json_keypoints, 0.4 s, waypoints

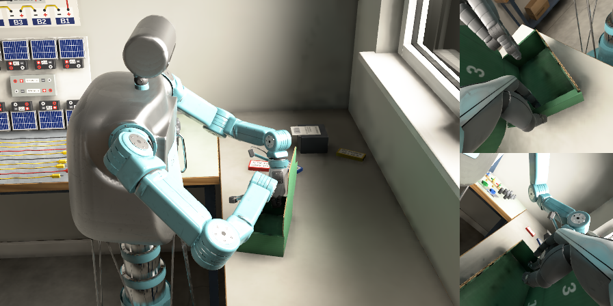R 385 24 929, 7 31 -95, 1 95 31, 26, tips 15 18 124, 15 76 125, 6 43 75. L 434 120 848, 1 27 -96, -6 96 26, 1, tips 14 -30 124, 18 -47 120, 6 -45 63. Base. Camera 349 -1428 1898, -3 88 -48, 100 3 -2
{"right": {"points": [376.3, -13.0, 1042.6, 384.7, 2.1, 921.6, 385.2, 46.0, 936.0], "thumb": [15.4, 18.3, 124.4], "index": [14.9, 75.8, 125.2], "middle": [6.1, 43.3, 74.5]}, "left": {"points": [433.0, 87.8, 963.9, 433.2, 130.0, 851.1, 434.4, 109.3, 845.4], "thumb": [13.9, -30.0, 123.6], "index": [17.9, -47.5, 119.5], "middle": [6.2, -45.4, 62.9]}, "base": [0.0, 0.0, 0.000]}

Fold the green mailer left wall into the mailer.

{"right": {"points": [356.6, 59.4, 1022.1, 371.8, 66.4, 901.1, 377.3, 110.5, 913.1], "thumb": [15.9, 18.1, 124.3], "index": [15.2, 76.0, 125.2], "middle": [6.0, 43.6, 74.2]}, "left": {"points": [433.0, 86.2, 958.8, 432.5, 129.6, 846.5, 433.6, 110.4, 840.9], "thumb": [21.6, -66.2, 107.6], "index": [22.5, -26.9, 106.0], "middle": [6.1, -45.7, 63.2]}}
